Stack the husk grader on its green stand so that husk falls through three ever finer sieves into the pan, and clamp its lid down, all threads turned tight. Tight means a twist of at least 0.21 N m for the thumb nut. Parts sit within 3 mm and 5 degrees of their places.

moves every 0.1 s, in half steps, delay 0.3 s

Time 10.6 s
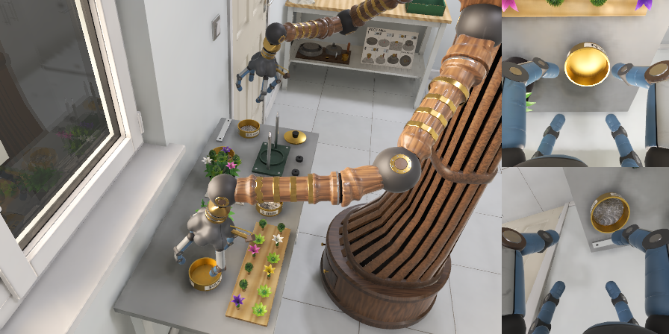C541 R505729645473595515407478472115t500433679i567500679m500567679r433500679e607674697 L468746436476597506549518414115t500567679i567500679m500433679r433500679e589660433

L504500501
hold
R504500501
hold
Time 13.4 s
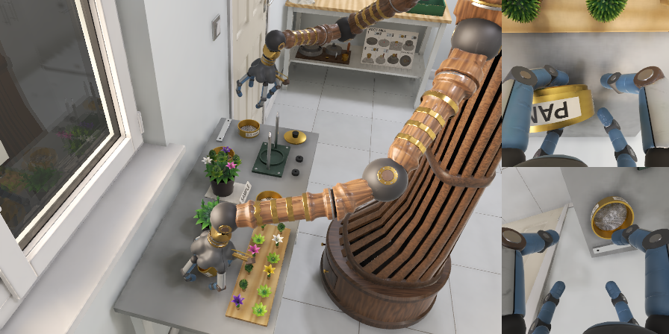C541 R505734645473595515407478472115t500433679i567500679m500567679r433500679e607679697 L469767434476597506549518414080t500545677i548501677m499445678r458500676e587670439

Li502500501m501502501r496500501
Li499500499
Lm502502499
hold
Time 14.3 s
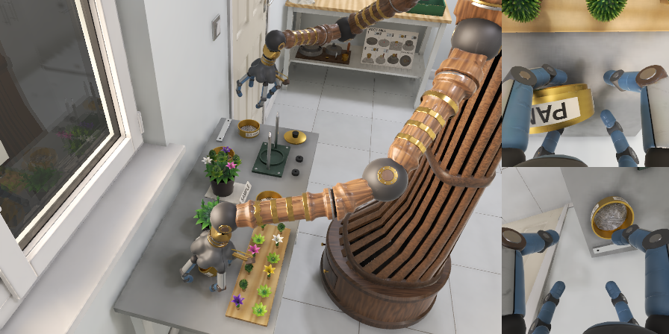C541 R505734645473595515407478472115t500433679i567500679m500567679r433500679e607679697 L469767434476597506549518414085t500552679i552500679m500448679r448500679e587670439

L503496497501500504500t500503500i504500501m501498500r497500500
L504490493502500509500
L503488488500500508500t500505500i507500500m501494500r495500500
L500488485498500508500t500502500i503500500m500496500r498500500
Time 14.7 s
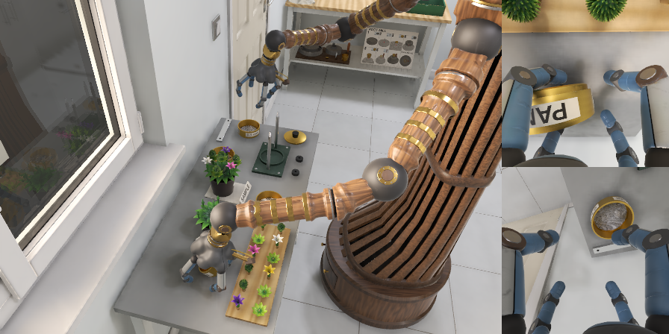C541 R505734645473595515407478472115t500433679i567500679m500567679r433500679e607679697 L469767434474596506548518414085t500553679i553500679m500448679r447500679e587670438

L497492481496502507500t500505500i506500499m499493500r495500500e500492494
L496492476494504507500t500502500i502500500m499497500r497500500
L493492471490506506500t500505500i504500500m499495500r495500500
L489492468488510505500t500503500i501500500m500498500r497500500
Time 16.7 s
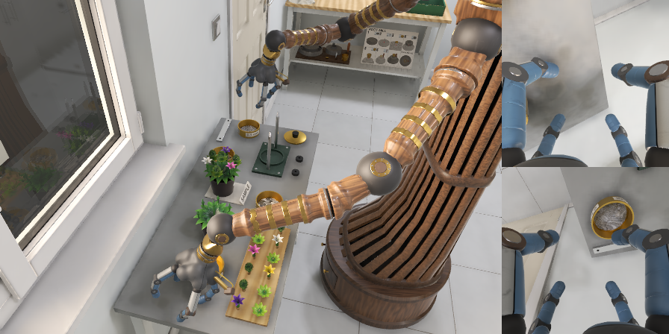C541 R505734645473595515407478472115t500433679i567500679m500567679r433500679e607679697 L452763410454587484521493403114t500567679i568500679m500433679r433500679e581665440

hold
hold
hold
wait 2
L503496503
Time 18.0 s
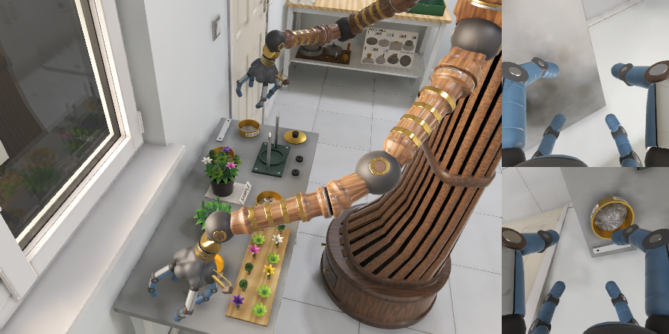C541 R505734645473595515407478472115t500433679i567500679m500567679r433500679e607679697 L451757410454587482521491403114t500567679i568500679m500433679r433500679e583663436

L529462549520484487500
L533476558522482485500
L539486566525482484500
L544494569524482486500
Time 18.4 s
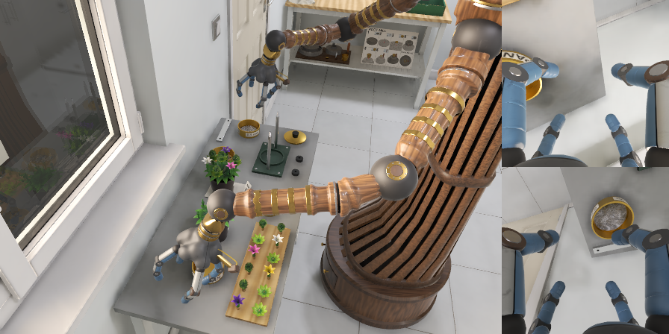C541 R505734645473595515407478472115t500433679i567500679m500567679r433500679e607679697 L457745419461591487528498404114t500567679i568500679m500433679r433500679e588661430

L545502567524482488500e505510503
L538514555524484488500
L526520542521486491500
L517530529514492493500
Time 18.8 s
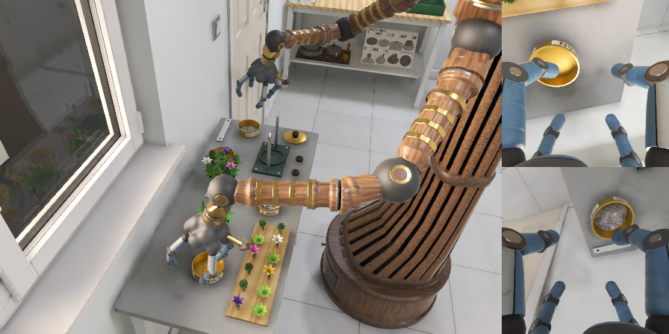C541 R505734645473595515407478472115t500433679i567500679m500567679r433500679e607679697 L465744431470595497540509409114t500567679i568500679m500433679r433500679e590662430

L510532517
L506518508
hold
hold
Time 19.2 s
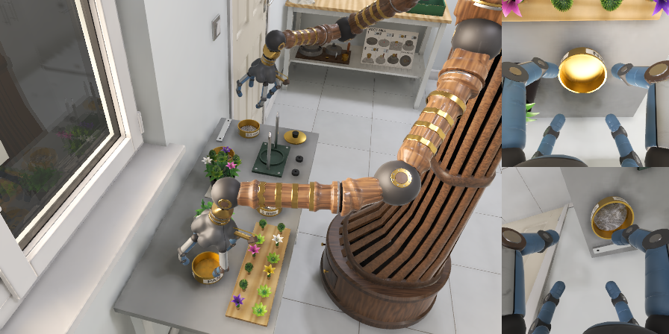C541 R505734645473595515407478472115t500433679i567500679m500567679r433500679e607679697 L470751440476597506548518414114t500567679i568500679m500433679r433500679e591667432

hold
L501524502
L503548505
L502556507
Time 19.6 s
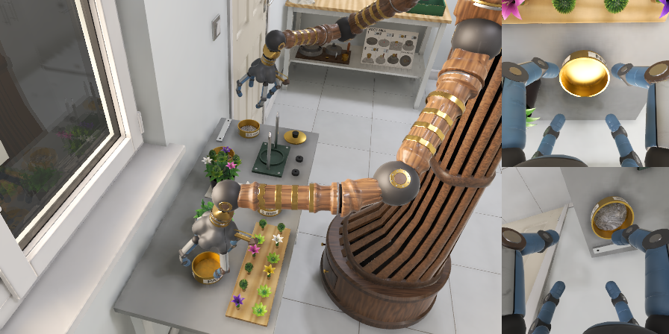C541 R505734645473595515407478472115t500433679i567500679m500567679r433500679e607679697 L471752440476597507548518414114t500567679i568500679m500433679r433500679e591667433

L501548502
L503538503
L504526501
L504512501
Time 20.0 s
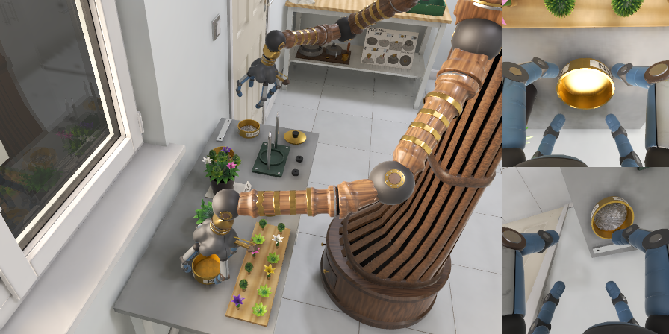C541 R505734645473595515407478472115t500433679i567500679m500567679r433500679e607679697 L470763440476597507548518414114t500567679i568500679m500433679r433500679e589671437

hold
hold
Lt500497500i497500500m500503500r503500500
Lt500491500i491500500m500508500r508500500
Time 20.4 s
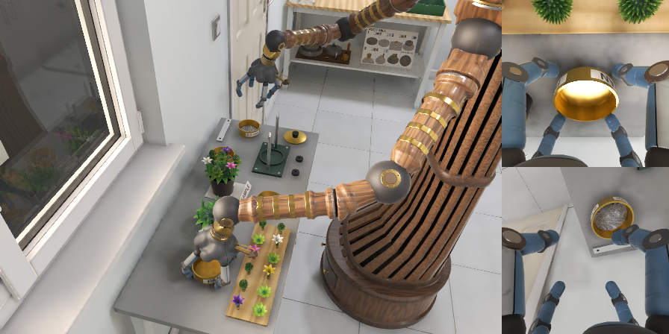C541 R505734645473595515407478472115t500433679i567500679m500567679r433500679e607679697 L471767440476597507548518414114t500567679i568500679m500433679r433500679e589672439

Lt500488500i488500500m500512500r512500500
Lt500489500i488500500m500512500r511500500
Lt500498499i496500499m500504499r504500499
Lt500493497i491500497m500511497r511500497
Lt500488496i484500495m500518495r518500495
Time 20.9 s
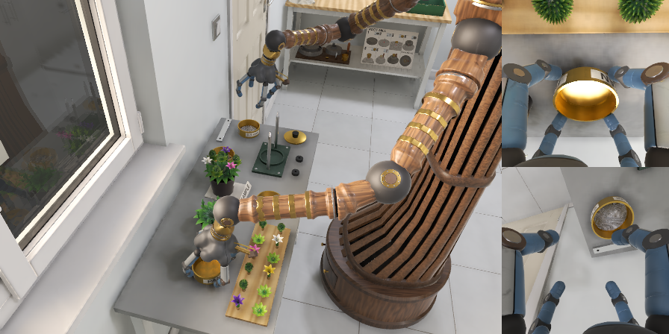C541 R505734645473595515407478472115t500433679i567500679m500567679r433500679e607679697 L471767440476597507548518414099t500559679i559500679m500440679r440500679e589672439

hold
Lm499517496
hold
hold
hold
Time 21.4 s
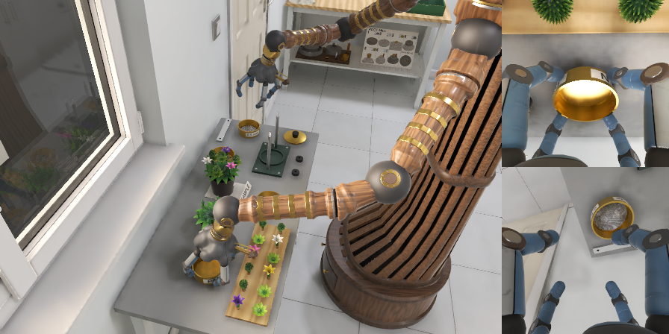C541 R505734645473595515407478472115t500433679i567500679m500567679r433500679e607679697 L471767440476597507548518414097t500558678i558500678m501442678r442500678e589672439

hold
L502494500
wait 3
L501468502e498486491
L501434502e504478478
L502408499e505470470
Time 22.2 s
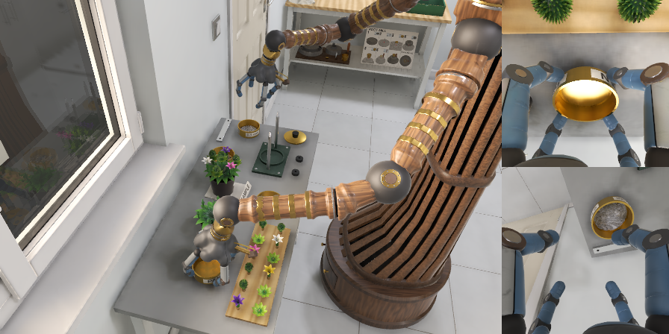C541 R505734645473595515407478472115t500433679i567500679m500567679r433500679e607679697 L471767440476597507548518414097t500558678i558500678m501442678r442500678e589672439

L504396501e504466470
L502388500e499462471
L501390502m498517496r516501496e496462476
L504390509e495462478
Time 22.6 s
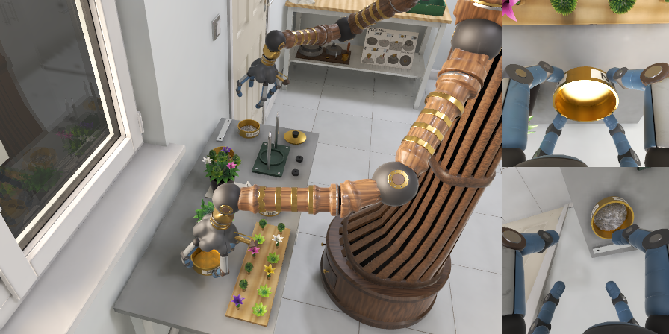C541 R505734645473595515407478472115t500433679i567500679m500567679r433500679e607679697 L470753440476597506548518414097t500558678i558500678m501442678r442500678e591668434

L509392521e495462478
L515398537e496468483
L522406553e497474487
L529424571e498486493
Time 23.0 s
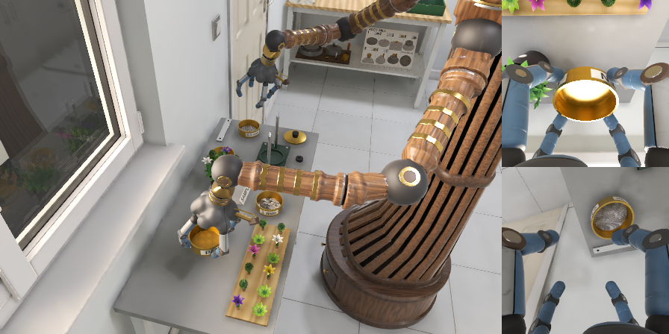C541 R505734645473595515407478472115t500433679i567500679m500567679r433500679e607679697 L471729442476597506548518414097t500558678i558500678m500442678r441501678e593661427

L534440585e494494500
L538460594e494504507
L538474601e491510512
L540486603e487514517
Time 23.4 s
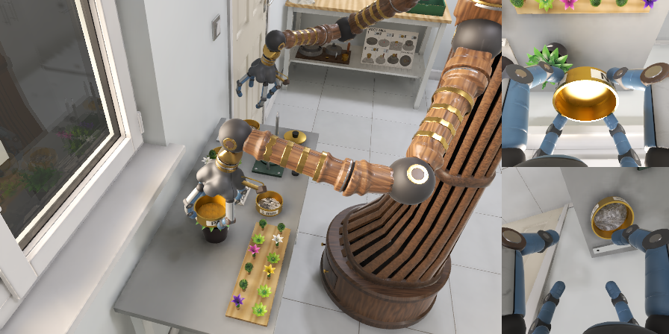C541 R505734645473595515407478472115t500433679i567500679m500567679r433500679e607679697 L477710456475597506548518414097t500558678i558500678m500442678r441501678e594656423

L540488603e484516521
L540490603e481516524
L540492601e479516526
L540492601e474514528
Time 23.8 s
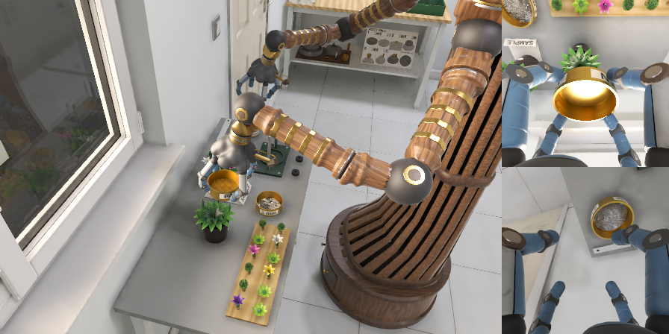C541 R505734645473595515407478472115t500433679i567500679m500567679r433500679e607679697 L484707475475597506549517414097t500558678i558500678m500442678r441501678e593658425

L540492603e469512531
R502498500 L540490601e468512535
L541490599e465512539
L540492601e462510542
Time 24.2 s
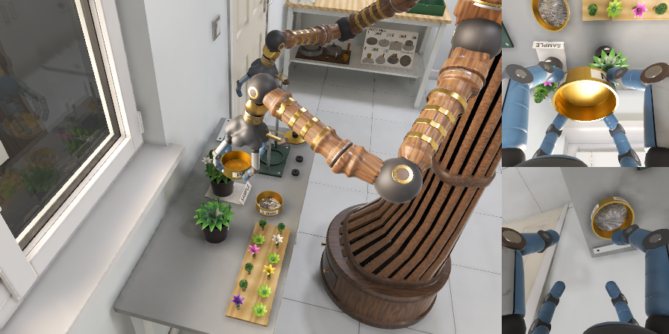C541 R505734645473595515407478472115t500433679i567500679m500567679r433500679e607679697 L493705500476597506549518414097t500558678i558500678m500442678r441501678e589662431

L538492601e460508545
L538492601e459508549
L540492601e458508553
L540490601e457506557
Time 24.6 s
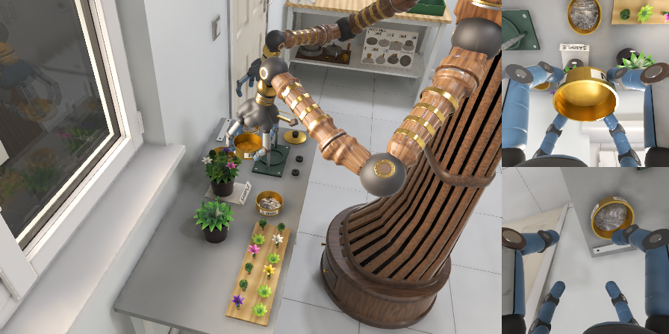C541 R505734645473595515407478472115t500433679i567500679m500567679r433500679e607679697 L502704522476597506548518414097t500558678i558500678m500442678r441501678e582665439

L539490599i485501496r517499496e448484549
L539492599e443468545
L539494597e448480557
L541500599e454494567
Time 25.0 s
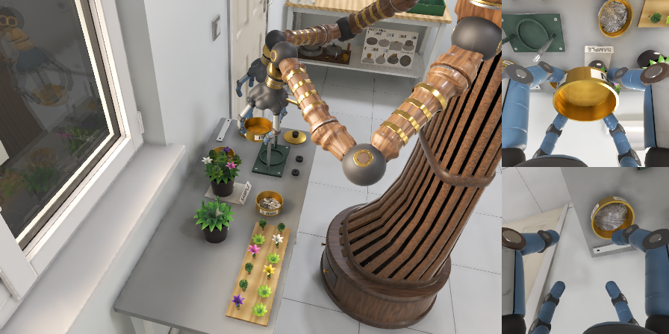C541 R505734645473595515407478472115t500433679i567500679m500567679r433500679e607679697 L510702544476597506549517414097t500558678i558500678m500442678r441500678e572665451

L539512597e451478562
L537530590e460482558
L533550581e481510559
L527572563e502536550
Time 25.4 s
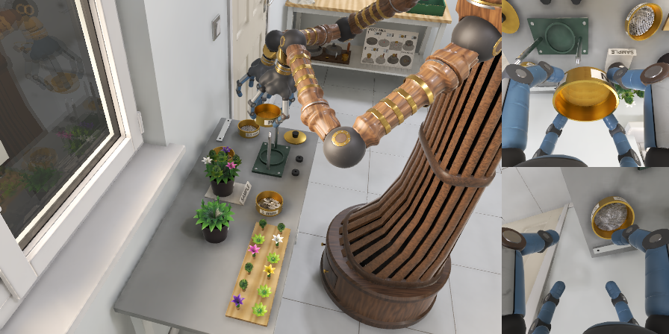C541 R505734645473595515407478472115t500433679i567500679m500567679r433500679e607679697 L518703565476597506549517414097t500558678i558500678m500442678r441500678e561660464

L520588544e514542535
L512598524e522542518
L506602508e527542507
L504602499e532546502
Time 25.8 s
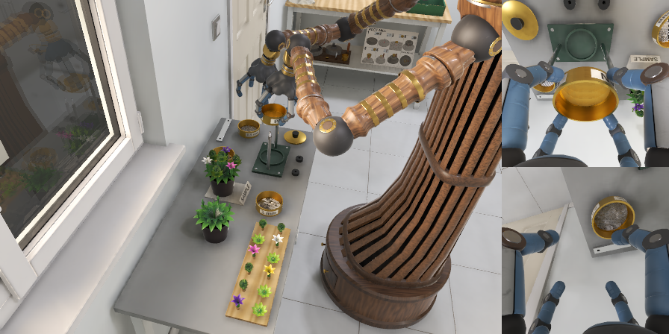C541 R505734646473595515407478472115t500433679i567500679m500567679r433500679e607679697 L524718580476597506549517414097t500558678i558500678m500442678r441500678e559665475

L503594497e538552504
L501572496502500500500
L501550496
L501524494
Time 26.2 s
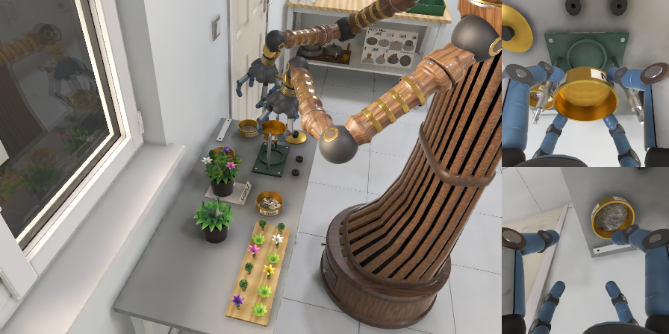C541 R505734645473595515407478472115t500433679i567500679m500567679r433500679e607679697 L525740582476597506548517414097t500558678i558500678m500442678r441500678e566675477

L501506496
hold
hold
hold
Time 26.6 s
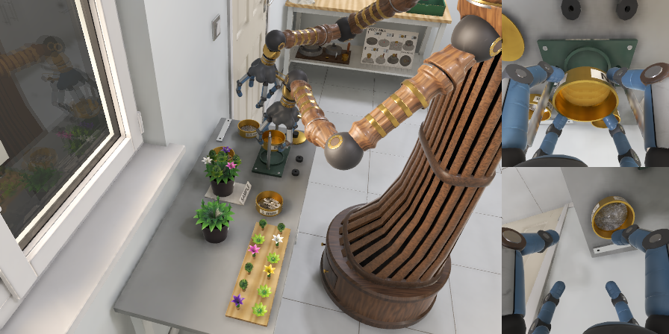C541 R505734646473595515407478472115t500433679i567500679m500567679r433500679e607679697 L525747582476597506549517414097t500558678i558500678m500442678r441500678e569678477

hold
L501500494
hold
Li485501497r517501496
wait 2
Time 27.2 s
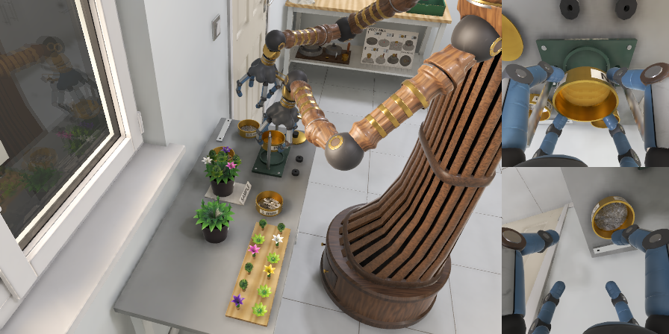C541 R505734645473595515407478472115t500433679i567500679m500567679r433500679e607679697 L524748581476597507549518414097t500558678i558500678m500442678r441500678e569679476

L503524497
L503550497
L503556497
L503548497
L502534499
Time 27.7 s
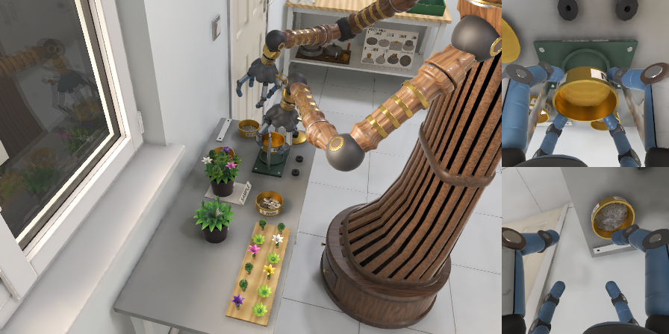C541 R505734645473595515407478472115t500433679i567500679m500567679r433500679e607679697 L525753581477597506549517414097t500558678i558500678m500442678r441501678e571681477

L502522499e500502506
L503514497e497498505
L503512497
L500506498
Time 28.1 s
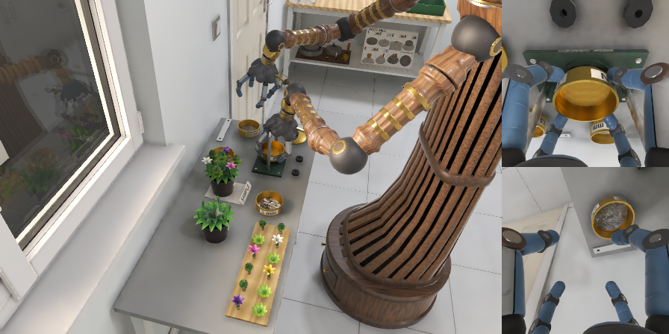C541 R505734645473595515407478472115t500433679i567500679m500567679r433500679e607679697 L525762581476597506549517414097t500558678i558500678m500442678r441501678e573683478

hold
hold
hold
Lt500494499i493500499m499508499r509500499
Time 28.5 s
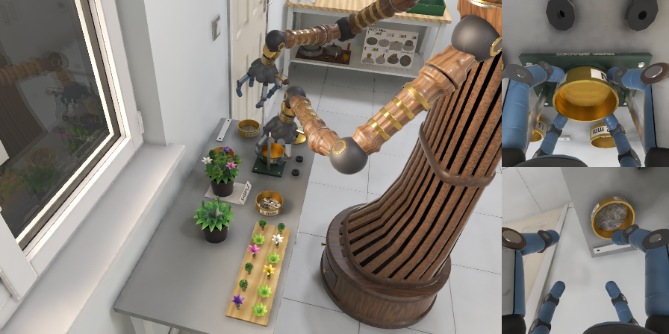C541 R505734645473595515407478472115t500433679i567500679m500567679r433500679e607679697 L525764581476597506549517414097t500559678i558500678m500442678r441501678e573683478

Lt500499500i499500500m500501500r501500500
Lt500501500i501500500m500499500r499500500
R502496499500498500500 L502492499500498500500
R501482496500490500500 L502470499
R501472490500480500500 L502442499500498502500t500501500i501500500m500499500r499500500
R496484476500472500500 L502416492500496502500t500507500i507500500m500493500r493500500
R489508462500468500500 L502402486501494502500i508500500e479472484
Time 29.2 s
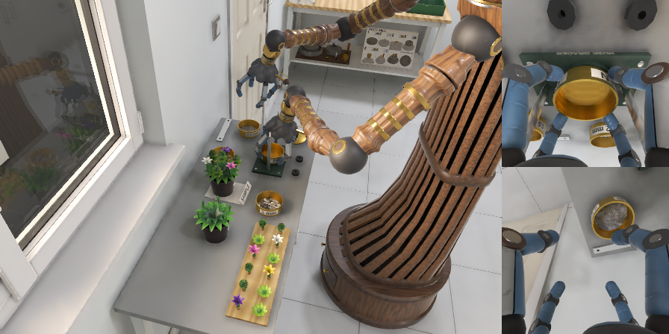C541 R505733645473595514407478469115t500433679i567500679m500567679r433500679e607678698 L525761581476597506549517415100t500560679i559500679m500440679r440501679e573683478

R484540449500466500500 L500400475501492502500e481468477
R482564442500466502500 L497402462500492502500r498499500e485470469
R488576451500466502500 L497408446500494502500i501500500e494472459
R492572467500468502500 L496418433500494502500e503474449
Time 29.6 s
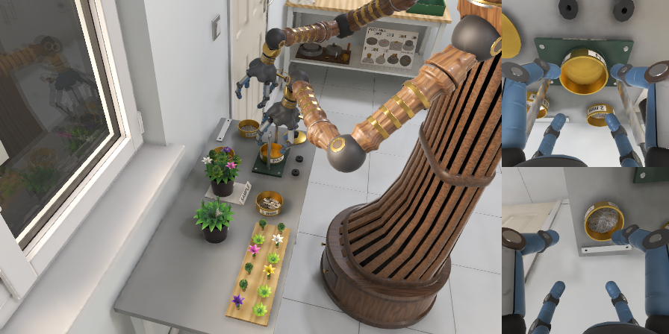C541 R502735638471595508417479448115t500433679i567500679m500567679r433500679e604676698 L525741578474596506552519417113t500567679i566500679m500434679r434501679e569678473

R499554481500476502500 L497430421500494502500e513476439
R502536492500484502500 L498442411500494502500e522476431
R502516499500490502500 L496454402500492502500e529478427
R502504499 L493462397500492502500
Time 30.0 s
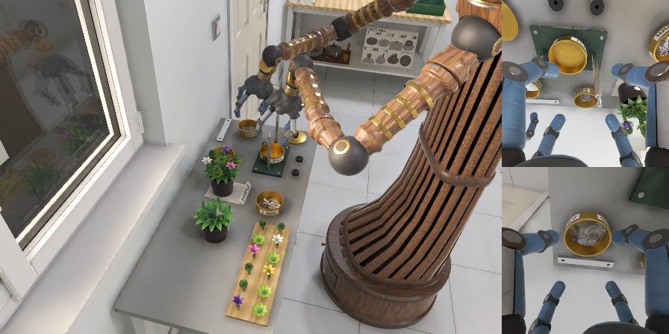C541 R500749630470595502430479432115t500433679i567500679m500567679r433500679e602678695 L523725567472596505555521419114t500567679i567500679m500433678r433500679e569673465

L493466397500494502500
L495468398500496502500
L496470396498496501500e549476430
L495474398498494501500e550474434
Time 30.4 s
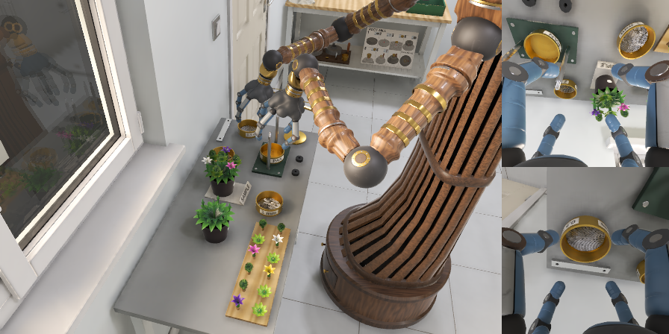C541 R500752630469595500434478428115t500433679i567500679m500567679r433500679e603678695 L522715546470595504559522422114t500567679i567500679m500433678r433500679e576669449

L494486402500492502500e557482440
R502500500 L496498410500494502500
L499514438500494502500
L500524467500494502500
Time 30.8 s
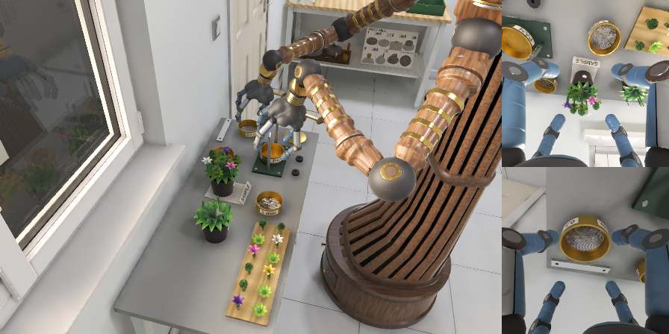C541 R500752630469595500434478428115t500433679i567500679m500567679r433500679e603678695 L520709524468595503561523424114t500567679i567500679m500433678r433500679e588665433

L501518490
L500506498
hold
hold
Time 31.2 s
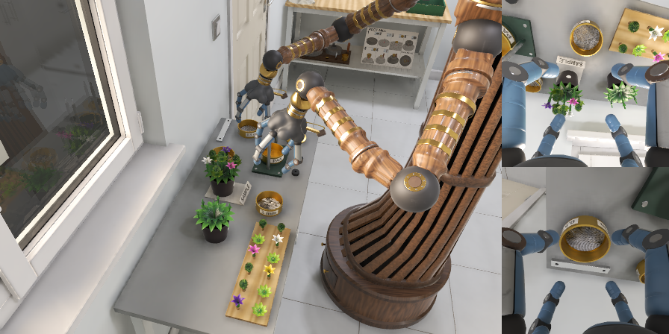C541 R500752630469595500434478428115t500433679i567500679m500567679r433500679e603678695 L519713512466594502564524427114t500567679i567500679m500433678r433500679e600665425

hold
hold
L503498503
R502498499
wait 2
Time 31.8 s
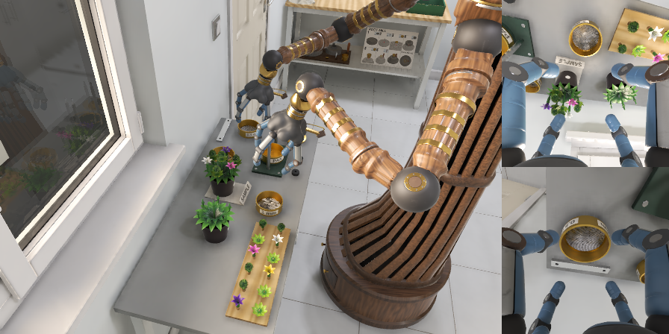C541 R500752630469595500434478428115t500433679i567500679m500567679r433500679e603678695 L519713512466594502564524427114t500567679i567500679m500433678r433500679e600665425

hold
R500524500
R500548502
R500556502
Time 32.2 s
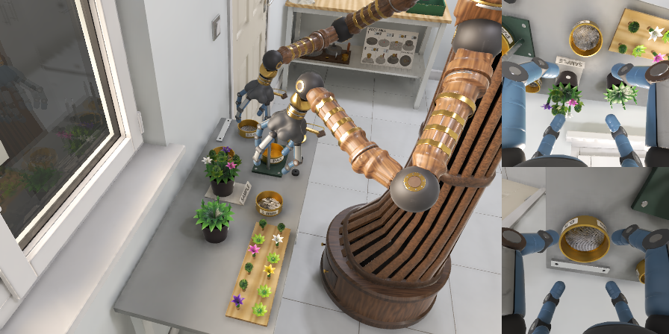C541 R500752629469595500434478428115t500433679i567500679m500567679r433500679e603678695 L519713512466594502564524427114t500567679i567500679m500433678r433500679e600665425

R500550502500502500500e498512485
R502540500e497508489
R504528501
R502512500
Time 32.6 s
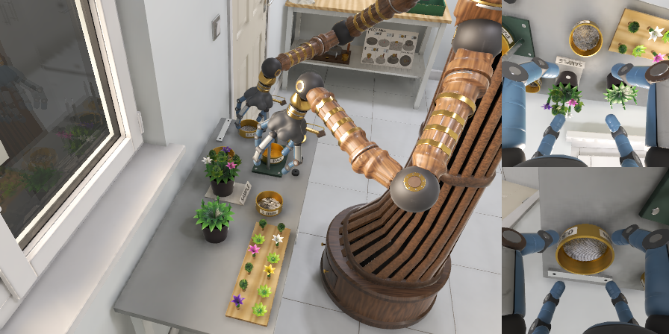C541 R499763630469595500434478428115t500433679i567500679m500567679r433500679e604682692 L519713512466594502564524427114t500567679i567500679m500433678r433500679e600665425

R502502500
hold
Rt500503500i497500500m500497500r503500500
Rt500508500i492500500m500492500r508500500
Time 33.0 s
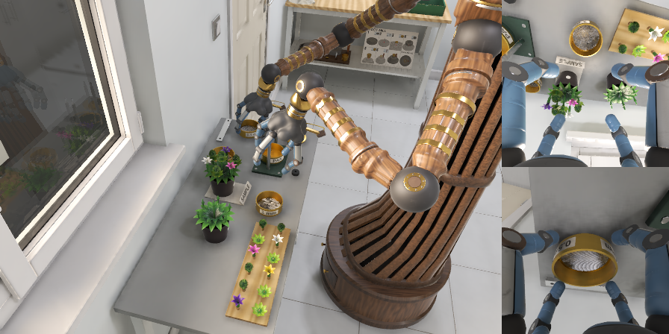C541 R499767630469595500433479429115t500433679i567500679m500567679r433500679e604683691 L519713512466594502564524427114t500567679i567500679m500433678r433500679e600665425

Rt500512500i488500500m500488500r512500500
Rt500512500i488500500m500488500r512500500
Rt500503499i496500499m500496499r504500499
Rt500506497i490500497m500489497r511500497
Rt500511496i483499495m500482495r517500495
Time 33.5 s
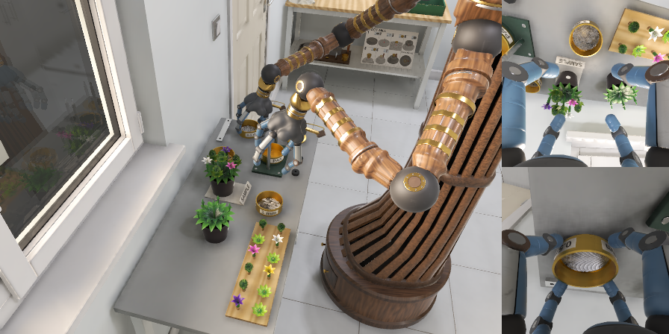C541 R499767630469595500433479429099t500441679i560500679m500560679r440500679e604683691 L519713512466594502564524427114t500567679i567500679m500433678r433500679e599665425

Rm500484496
Rt500511498
Ri484500497r515500497
hold
R502492500
R502468500
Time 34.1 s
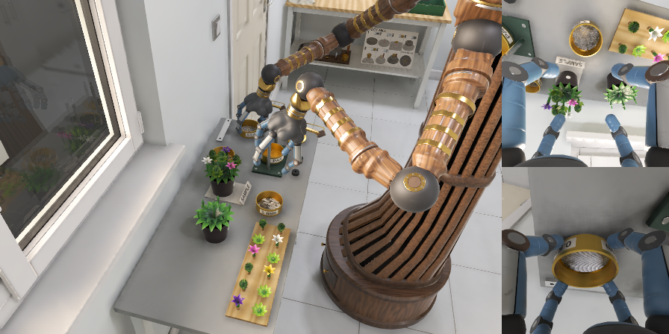C541 R499767630469595500433478429097t500441678i559500678m500558678r442500678e604683691 L519713512466594502564524427114t500567679i567500679m500433678r433500679e600665425

R502440500500502500500
R502412500500504500500
R502398500500506500500e481466520
R502392500500506500500e475462518
R503392497499504498500e474464514
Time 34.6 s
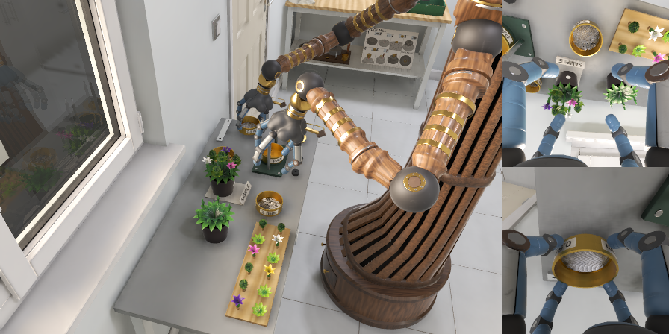C541 R499761630469595500433478429097t500441678i559500678m500558678r442500678e604681693 L519713512466594502564524427114t500567679i567500679m500433678r433500679e600665425

R504392491499506498500e470464511
R508394484500506500500e466464506
R518398470500506500500e462468496
R526406453500506498500
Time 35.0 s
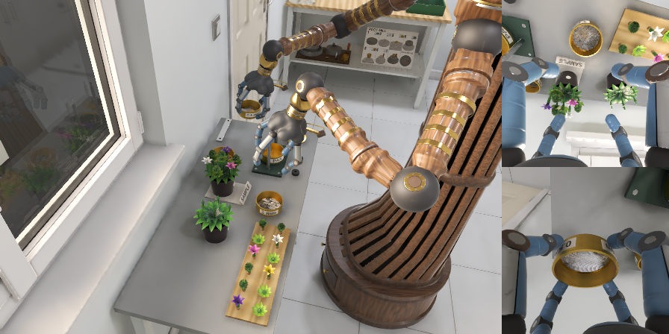C541 R500738630469595501430478432097t500441678i559500678m500558678r442500678e600674697 L519713512466594502564524427114t500567679i567500679m500433678r433500679e600665425

R535422437500506498500
R540436424500506498500
R545454412500506500500
R550470408500506500500e453496451
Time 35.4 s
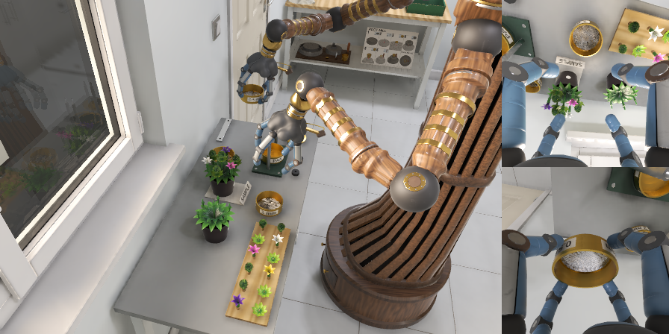C541 R503717624469595502427478435097t500441678i559500678m500558678r442500678e594668698 L519713512466594502564524427114t500567679i567500679m500433678r433500679e600665425

R553488406500506498500e442468460
R550504408500506498500e434448467
R547528413500508500500e451476459
R542552424498508500500e476518447
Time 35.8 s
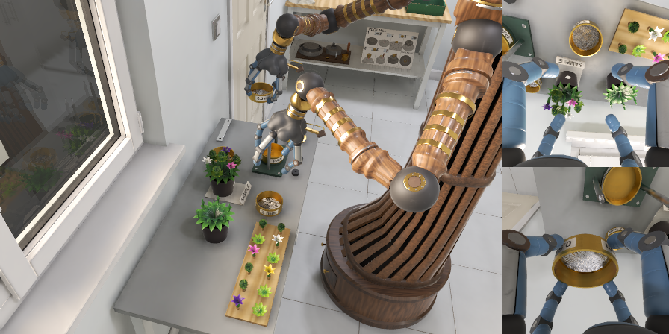C541 R513706603470595504423478439097t500441678i559500678m500558678r442500678e581665687 L519713512466594502564524427114t500567679i567500679m500433678r433500679e600665425

R535576443499506498500m499485497r515499497e499542454
R524590463498506500500e513546466
R515596481498506500500e522542479
R508592494498504500500e524538487
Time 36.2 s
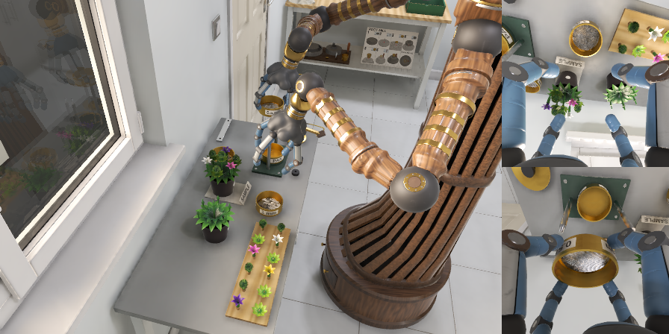C541 R522712586470595506420479444097t500441678i559500678m500558678r442500678e574663680 L519713512466594502564524427114t500567679i567500679m500433678r433500679e600665425

R504572499e520528493
R504550501500502500500e514520495
R501524502e507508498
hold
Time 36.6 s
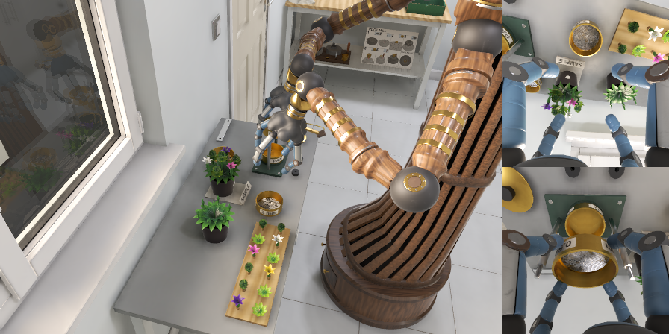C541 R525733581472596507417480447097t500441678i559500678m500558678r442499678e578672674 L519713512466594502564524427114t500567679i567500679m500433678r433500679e600665425

hold
hold
hold
hold
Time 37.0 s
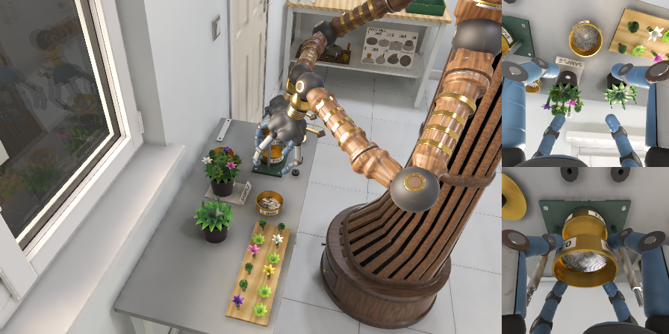C541 R525740581472596508417480448097t500441678i559500678m500558678r442499678e580675673 L519713512466594502564524427114t500567679i567500679m500433678r433500679e600665425

R501498502
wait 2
R501524504
R501550504
R501558502
R501550502e509514496
